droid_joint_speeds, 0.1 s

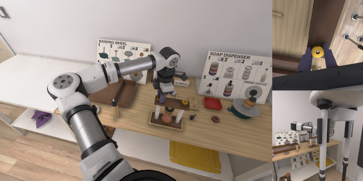R joints -56 97 84 111 81 93 9, 699 -1 192, -1 0 -100, -90 -43 0, 27. Torso joints 664. Base. Head 13 44. Camera 250 19 660, 70 17 -69, 23 -97 0

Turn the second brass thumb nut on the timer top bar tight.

[0.00, -0.10, -0.08, 0.03, 0.08, 0.09, 2.03, 0.78, -0.001, 0.000, 0.000, 0.00, 0.00, 0.00]
